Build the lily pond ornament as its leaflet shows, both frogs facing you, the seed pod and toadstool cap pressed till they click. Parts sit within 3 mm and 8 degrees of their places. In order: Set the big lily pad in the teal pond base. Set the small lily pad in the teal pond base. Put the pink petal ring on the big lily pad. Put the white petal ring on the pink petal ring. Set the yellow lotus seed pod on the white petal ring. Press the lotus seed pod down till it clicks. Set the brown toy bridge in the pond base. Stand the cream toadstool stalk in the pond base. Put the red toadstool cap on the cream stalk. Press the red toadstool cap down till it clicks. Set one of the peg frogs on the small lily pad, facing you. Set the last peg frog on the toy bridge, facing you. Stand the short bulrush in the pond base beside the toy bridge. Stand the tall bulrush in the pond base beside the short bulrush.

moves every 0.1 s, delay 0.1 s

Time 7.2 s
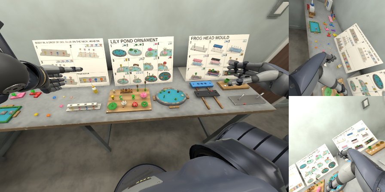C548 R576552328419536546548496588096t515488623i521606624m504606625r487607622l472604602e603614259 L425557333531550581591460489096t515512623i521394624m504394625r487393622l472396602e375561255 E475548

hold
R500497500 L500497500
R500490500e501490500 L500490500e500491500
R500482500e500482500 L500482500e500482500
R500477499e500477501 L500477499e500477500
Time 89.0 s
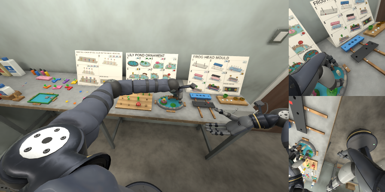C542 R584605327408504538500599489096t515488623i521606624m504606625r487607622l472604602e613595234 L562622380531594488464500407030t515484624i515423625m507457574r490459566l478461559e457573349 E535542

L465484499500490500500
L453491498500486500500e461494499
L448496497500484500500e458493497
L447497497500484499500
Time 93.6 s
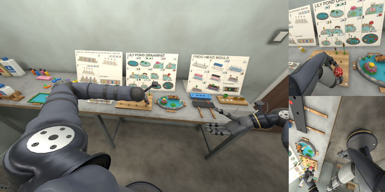C542 R584604327408504538500599489096t515488623i521606624m504606625r487607622l472604602e613595234 L507619373542590516539498408018t515478625i515432625m507457567r490459559l479460554e419571340 E535542

L550495498503500494500e542515514
L549496500504499494500m500499499r499499499l500500499e543513512
L549497501504499494500e543511509
L549497503503500494500e543510506
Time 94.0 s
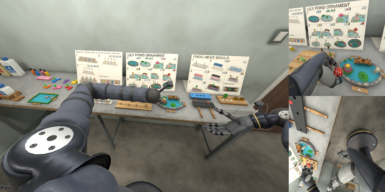C542 R584604327408504538500599489096t515488623i521606624m504606625r487607622l472604602e613595234 L529617373549585520540499408018t515478625i515432625m507456565r490458558l478459552e437576346 E535542

L549497505503500494500e542509504
L548498507503499494500e541508502
L544499509503499494500e538506500
L539499509503500495500
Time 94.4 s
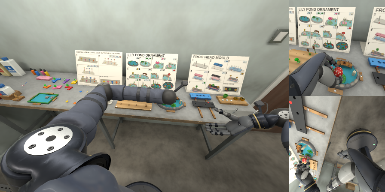C542 R584604327408504538500599489096t515488623i521606624m504606625r487607622l472604602e613595234 L550616376556579524540499408019t515478625i515432625m507456565r490458558l478459552e455580347 E535542

L529500508502500497500
L520501507
L510504504
L503506501
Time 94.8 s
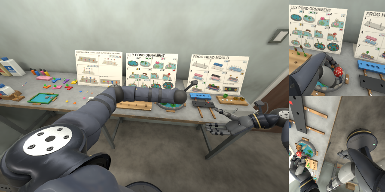C542 R584604327408504538500599489096t515488623i521606624m504606625r487607622l472604602e613595234 L562616380558577526541500409019t515478625i515432625m507456565r490458558l478459552e464581346 E535542

L500505500
hold
hold
hold
hold
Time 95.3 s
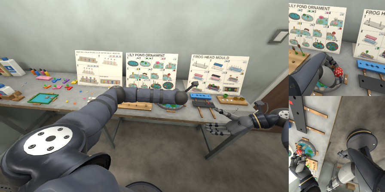C542 R584604327408504538500599489096t515488623i521606624m504606625r487607622l472604602e613595234 L562618380559577526540500409019t515478625i515432625m507456565r490458558l478459552e464582346 E535542

L499500500500500499500t502491498i501507499
L499500500499500497500
L500500501498500497500
L500500501498500497500
L500500500498500497500
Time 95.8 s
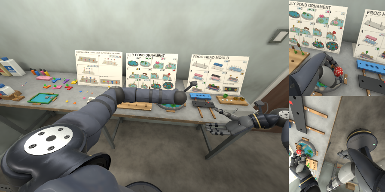C542 R584604327408504538500599489096t515488623i521606624m504606625r487607622l472604602e613595234 L562618380561575525540497409018t516477624i515431625m507456565r490458558l478459552e463582346 E535542

L500501500
L500503500499500499500
L500505500
L499506500500500499500
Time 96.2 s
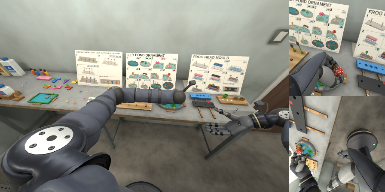C542 R584604327408504538500599489096t515488623i521606624m504606625r487607622l472604602e613595234 L562619380563574523540494409018t516477624i515431625m507456565r490458558l478459552e462583345 E535542

L499506500
L500504500
L500502500
hold
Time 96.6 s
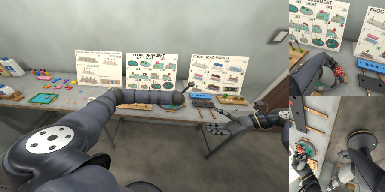C542 R584604327408504538500599489096t515488623i521606624m504606625r487607622l472604602e613595234 L562620380564573523540494409018t516477624i515431625m507456565r490458558l478459552e462584345 E535542

hold
Lt500493499
hold
hold
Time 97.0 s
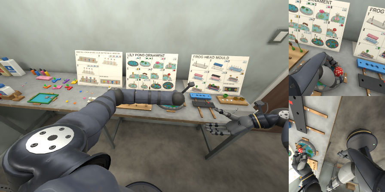C542 R584604327408504538500599489096t515488623i521606624m504606625r487607622l472604602e613595234 L562621380564574523540494409018t516477624i515431625m507456565r490458558l478459552e462584345 E535542

Lt500496499i500504499
Lt500499500i500499500
Lt500501500i500498500
Lt500502500i500497500
